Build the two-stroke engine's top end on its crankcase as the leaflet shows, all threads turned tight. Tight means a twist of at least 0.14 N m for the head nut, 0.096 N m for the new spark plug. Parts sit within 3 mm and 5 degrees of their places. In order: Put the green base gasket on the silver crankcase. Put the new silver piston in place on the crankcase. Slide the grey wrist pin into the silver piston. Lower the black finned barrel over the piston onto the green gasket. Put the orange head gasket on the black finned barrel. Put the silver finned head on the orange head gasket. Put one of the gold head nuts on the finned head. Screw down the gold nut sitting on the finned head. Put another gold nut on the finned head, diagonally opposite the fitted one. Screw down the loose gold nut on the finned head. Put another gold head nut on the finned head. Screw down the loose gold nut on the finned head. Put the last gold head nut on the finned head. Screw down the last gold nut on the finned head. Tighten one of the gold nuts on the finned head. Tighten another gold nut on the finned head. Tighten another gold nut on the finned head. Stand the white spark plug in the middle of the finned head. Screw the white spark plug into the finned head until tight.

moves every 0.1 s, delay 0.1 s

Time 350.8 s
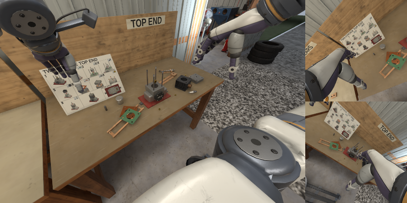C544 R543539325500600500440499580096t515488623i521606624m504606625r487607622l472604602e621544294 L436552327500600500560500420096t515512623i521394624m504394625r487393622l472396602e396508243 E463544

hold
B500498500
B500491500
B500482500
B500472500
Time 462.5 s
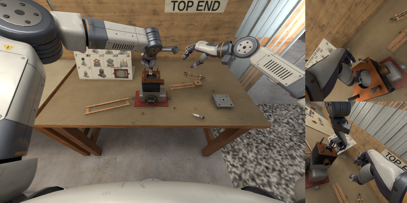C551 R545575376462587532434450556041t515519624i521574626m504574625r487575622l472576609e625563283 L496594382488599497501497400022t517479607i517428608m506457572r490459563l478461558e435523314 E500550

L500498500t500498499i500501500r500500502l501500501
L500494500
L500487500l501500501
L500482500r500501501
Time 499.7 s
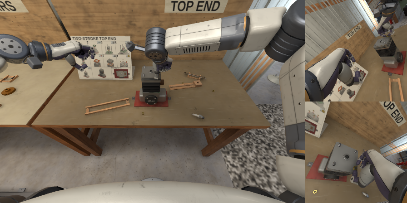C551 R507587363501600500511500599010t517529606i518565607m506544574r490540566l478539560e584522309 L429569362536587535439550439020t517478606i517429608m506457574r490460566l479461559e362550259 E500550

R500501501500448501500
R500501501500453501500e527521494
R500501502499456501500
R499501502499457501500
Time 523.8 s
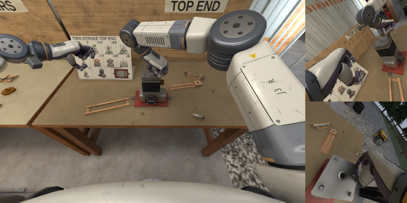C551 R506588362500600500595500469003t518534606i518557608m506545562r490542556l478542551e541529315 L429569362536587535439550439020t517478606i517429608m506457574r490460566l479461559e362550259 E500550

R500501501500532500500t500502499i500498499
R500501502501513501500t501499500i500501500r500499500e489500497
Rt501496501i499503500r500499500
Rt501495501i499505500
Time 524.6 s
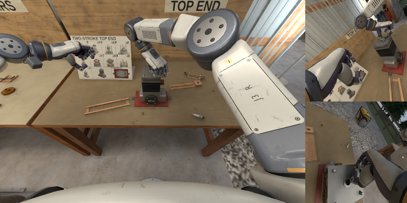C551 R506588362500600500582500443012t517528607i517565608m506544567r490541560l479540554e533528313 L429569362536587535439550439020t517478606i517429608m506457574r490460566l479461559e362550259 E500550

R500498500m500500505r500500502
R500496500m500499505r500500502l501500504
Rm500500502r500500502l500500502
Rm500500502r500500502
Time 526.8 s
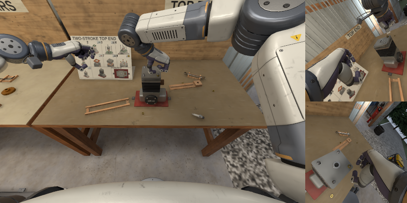C551 R506580358500600500589500545011t518529607i518565608m506544574r490541566l479539559e556516312 L429569362536586535439550439020t517478606i517429608m506457574r490460566l479461559e362550259 E500550

R500491495500472500500
R500491495500471500500
R500490496500471500500
R500491496500472500500
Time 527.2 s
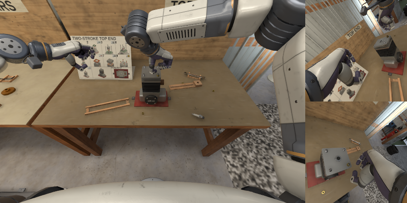C551 R506576356500600500564500577011t518529607i518565608m506544574r490541566l479539559e567513309 L429569362536586535439550439020t517478606i517429608m506457574r490460566l479461559e362550259 E500550

R500493496500475500500
R500493496500479500500
R499495497500485500500
R500497499500491500500
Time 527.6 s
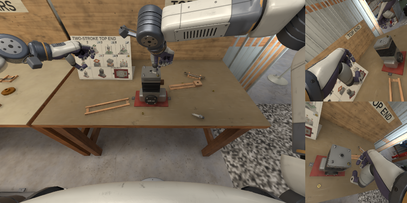C551 R506573355501600501537499593011t518529607i518565608m506544574r490541566l479539559e575512307 L429569362536587535439550439020t517478606i517429608m506457574r490460566l479461559e362550259 E500550

hold
R500500500500499501500
hold
R500500500
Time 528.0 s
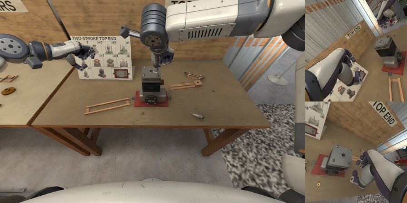C551 R506573354500600501534500594011t518529607i518565608m506544574r490541566l479539559e577513307 L429569362536587535439550439020t517478606i517429608m506457574r490460566l479461559e362550259 E500550

hold
hold
B500500496
B500500484
B500500466
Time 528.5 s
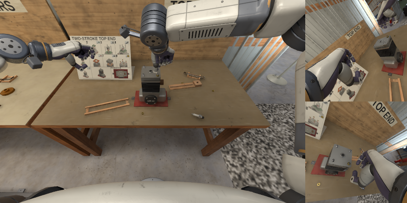C551 R506573355500600501534499594011t518529607i518565608m506544574r490541566l479539559e576513307 L429569362536586535439550439020t517478606i517429608m506457574r490460566l479461559e362550258 E500550

B500500450
B500500439
B500500434
B500500434
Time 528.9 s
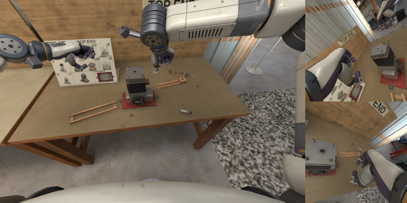C551 R506573355500600501534500594011t518529607i518565608m506544574r490541566l479539559e574513309 L429569362536587535439550439020t517478606i517429608m506457574r490460566l479461559e361550255 E500550

B500500440
B500500450
B500500465
B500500482
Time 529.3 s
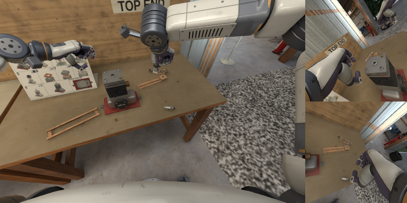C551 R506573354500600501534500594011t518529607i518565608m506544574r490541566l479539559e576513307 L429569362535587535438550439020t517478606i517429608m506457574r490460566l479461559e361550259 E500550

hold
hold
hold
hold
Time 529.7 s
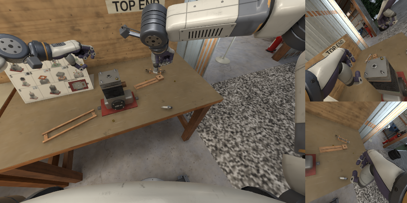C551 R506573355500600501534499594011t518529607i518565608m506544574r490541566l479539559e577513307 L429569362536587535439550439020t517478606i517429608m506457574r490460566l479461559e362550259 E500550

hold
R501500501501498500500 L502506497t500496500i500502500
R500499502502494500500 L503513492t500497499i500503499r500500499
R501499504504489499500 L507520481498497501500t501496500i501504500r500499500
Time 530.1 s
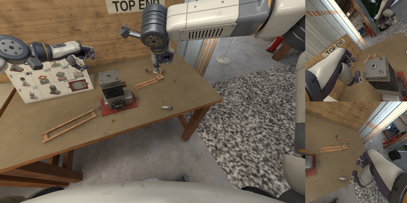C551 R506573355500600502531498595011t518529607i518565608m506544574r490541566l479539559e578513307 L430572361536587535439550439016t517475606i517430608m506457574r490460566l479461559e361550257 E500550

R502499506505485499500 L512524470496493503500t500499499i500503499r500500499
R504499507506482499500 L516521462494490505500t501495499i501506498m500500498r500500498l500500498
R504498507507481500500 L518516459493488505500t500501500i500501500m500500501r499500500l500501500
R503498508507480500500 L518518459492485506500t500500501r500500501l500500501
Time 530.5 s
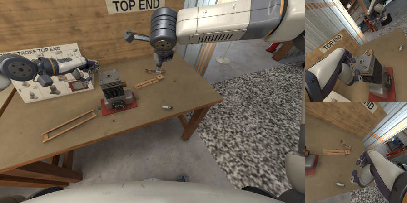C551 R507572358500599510507490599011t518529607i518565608m506544574r490541566l479539559e585515305 L435581346526591532444542428011t517472605i518435606m506457573r490460565l479461558e359551249 E500550

R504498511508477501500e527509492 L518530460489481506500t500500501i500501500m500500501r500500501l500500501
R505498514509474501500e530513491 L515543467488479506500t500500501i500499501
R506498516509474502500e532516490 L510553479488479505500
R507498517509474503500e530518490 L507559490488480504500
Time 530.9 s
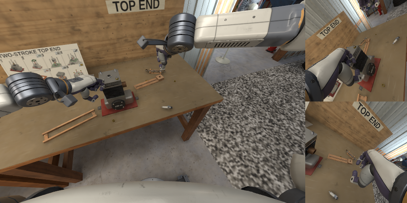C551 R508571364493598521473478594011t518529607i518565608m506544574r490541566l479539559e596520302 L441597332511597523464525410012t517473607i518434608m506457574r490460566l479461559e360552250 E500550

R507499518508473504500e530519489 L504563496487481504500
R507498518508473505500e525518490 L503561497488482504500
R507498517508474506500 L502556497490484503500
R507497515507474506500 L502546497492486502500e513514530
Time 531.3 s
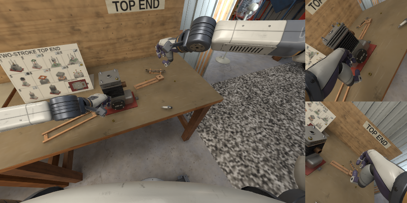C551 R510570371479594527443466575011t518529607i518565608m506544574r490541566l479539559e606527298 L442622330502600508487508401013t517473607i517433608m506457574r490460566l479461559e364558265 E500550

R506498513507476506500 L501531498494491502500
R504498511506479506500e510541504 L501518500496495502500
R503500507505480506500e507549506 L500509500498497501500
R503501503504481506500
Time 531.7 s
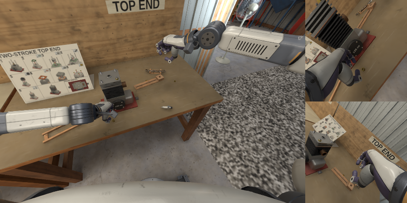C551 R511569375465590525428457554011t518529607i518565608m506544574r490541566l479539559e610535298 L442631329500600502497502400013t517473607i517433608m506457574r490460566l479461559e367561271 E500550

R501500500504485505500 L500500500
R500500499503490503500
hold
R499500500500498500500
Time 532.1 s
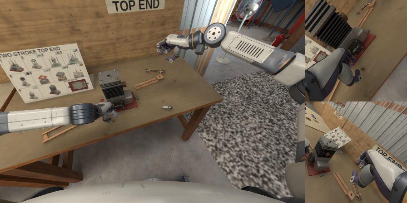C551 R512569375455587522422450537011t518529607i518565608m506544574r490541566l479539559e610550300 L442631329500600502497502400013t517473607i518433608m506457574r490460566l479461559e367561272 E500550

hold
R500500500
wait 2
L500506500500502500500
L501514500500503500500
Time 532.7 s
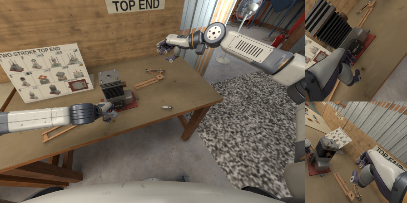C551 R512569375455587521422450537011t518529607i518565608m506544574r490541566l479539559e610550300 L442631329500600502497502400013t517473607i517433608m506457574r490460566l479461559e367561272 E500550

L501522500500504500500
L500526501500505500500
L500522500
L500515500
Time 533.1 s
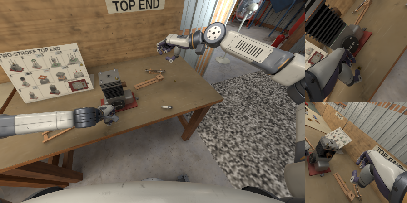C551 R512569375455587521422450537011t518529607i518565608m506544574r490541566l479539559e610550300 L442640329500600502491502400013t517473607i517433608m506457574r490460566l479461559e368565272 E500550

L500507500
hold
hold
hold
